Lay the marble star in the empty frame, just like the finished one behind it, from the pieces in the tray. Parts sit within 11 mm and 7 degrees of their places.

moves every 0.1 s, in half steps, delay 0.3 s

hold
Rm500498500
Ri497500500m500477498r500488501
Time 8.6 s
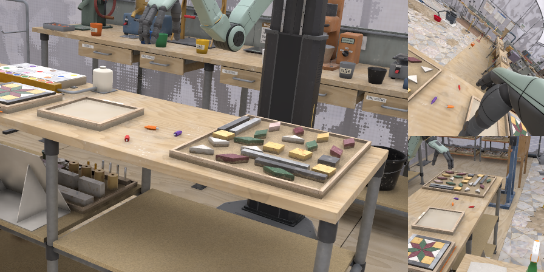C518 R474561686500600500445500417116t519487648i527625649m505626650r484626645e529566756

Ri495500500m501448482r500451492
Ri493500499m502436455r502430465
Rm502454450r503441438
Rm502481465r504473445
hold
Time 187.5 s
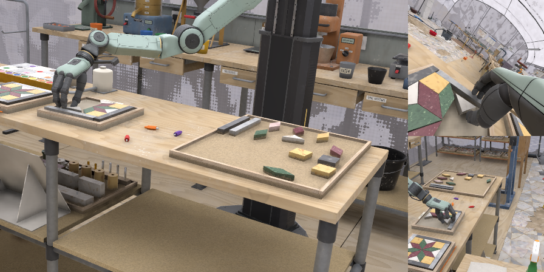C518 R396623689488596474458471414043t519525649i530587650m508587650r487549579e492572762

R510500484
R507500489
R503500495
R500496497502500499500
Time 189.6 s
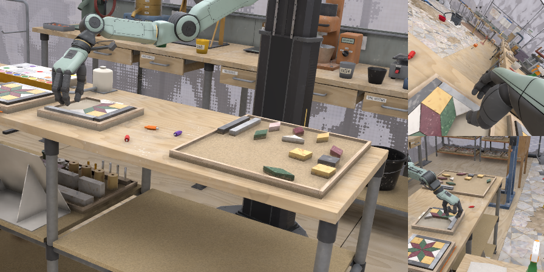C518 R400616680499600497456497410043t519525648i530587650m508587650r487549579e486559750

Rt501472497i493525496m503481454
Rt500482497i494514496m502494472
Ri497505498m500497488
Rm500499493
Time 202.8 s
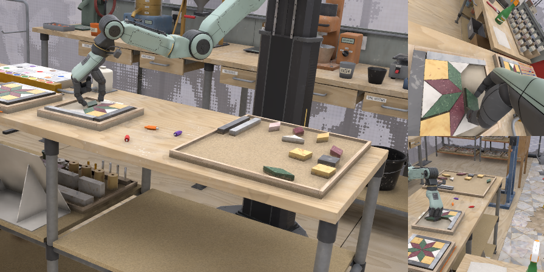C518 R413623708519595525409527469023t519527648i520586650m508552586r487548577e500575751

R504500502
R500494500
R497486500
R497478500
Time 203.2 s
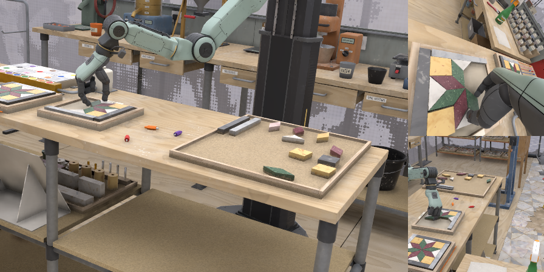C518 R415623709519595525409526469023t519527648i520586650m508553586r487549577e502577752

R500476500m499500502r500500502
R500478500
R500484500m500500502r500500502
R500490500m500500502
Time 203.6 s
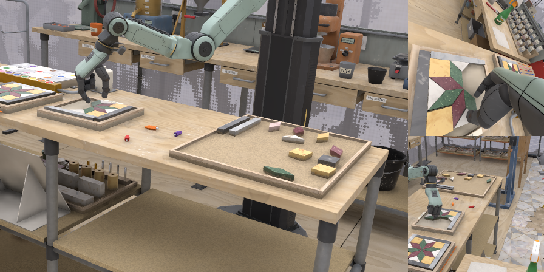C518 R415619709519595525409527469023t519527648i520585650m508553586r487549577e502577752

R500494500
hold
hold
hold
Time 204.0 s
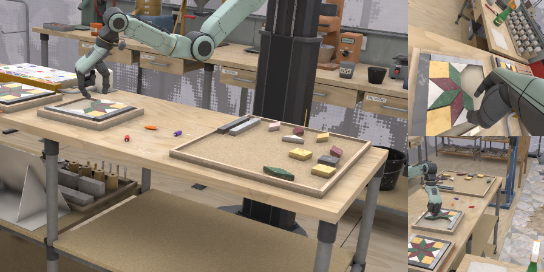C518 R415616709519595525409527469023t519527648i520585650m508552589r487549579e501576751

R521496488t501498500i500501500
R546490474498502501500
R572488459497502502500
R590488450497502502500
R604488444497502502500
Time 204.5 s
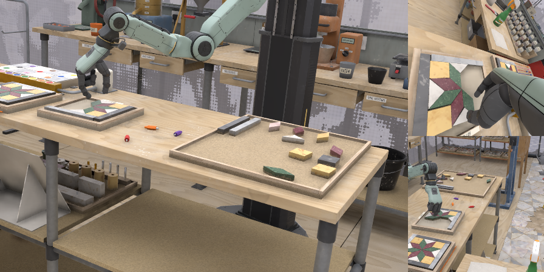C518 R416616709519595525409527469023t519527648i520585650m508552589r487549579e502577751

R610490442497500502500
R614494441497500502500
R615496443497500502500
R615496443497500502500
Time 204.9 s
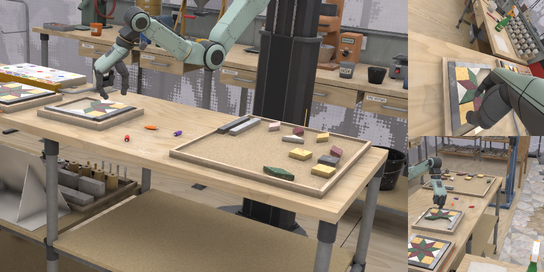C518 R436613697517596522407523470025t520525648i520586650m508552590r487549579e514584748

R617498442494500502500
R615500443496498501500
R615500446497498502500
R615500446497498502500
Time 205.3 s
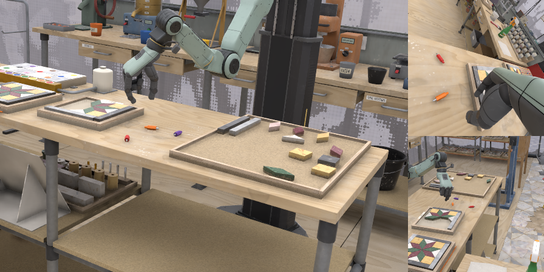C518 R461612685513597519407519469025t520525648i520586650m508552590r487549579e528590746

R616500447496498501500
R617500449494498502500
R619500451494498502500
R618500453497498502500
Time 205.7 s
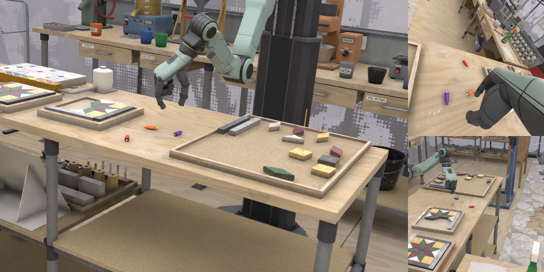C518 R486612672510598516407515468025t520525648i520586650m508552590r487549579e541593744

R618500456497498502500
R620500455494498502500
R621500456494498502500
R620500459497498502500
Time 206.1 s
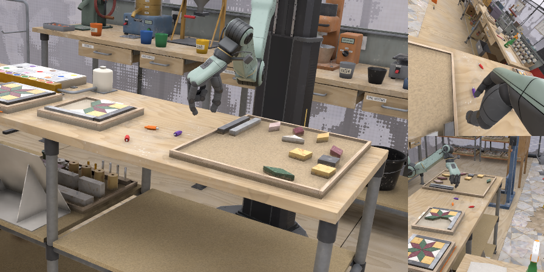C518 R513612661507599512407511466025t520525648i520586650m508552590r487549579e552594741

R620500462497498502500
R621502464494498502500
R621502464494498502500
R621502464496498501500
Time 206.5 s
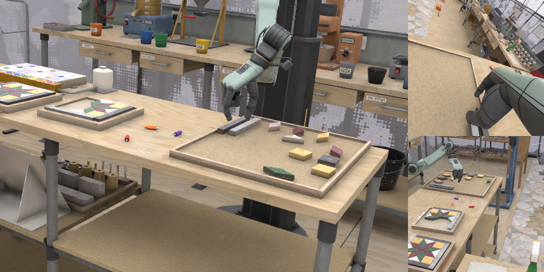C518 R536612653505599509407507464025t520525648i520586650m508552590r487549579e564593737

R621504464496498501500
R623508465494498502500
R619508468494498502500
R609510471494498502500
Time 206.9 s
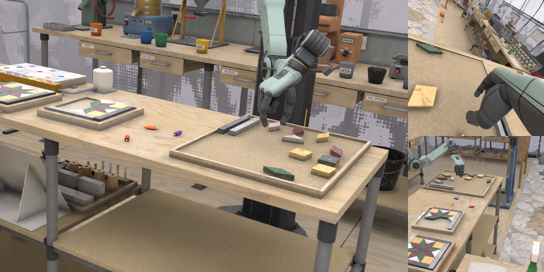C518 R566612643501600505407503463025t520525648i520586650m508552590r487549579e576589732

R596512473
R580514478497500500500
R566512484496500501500
R550510489
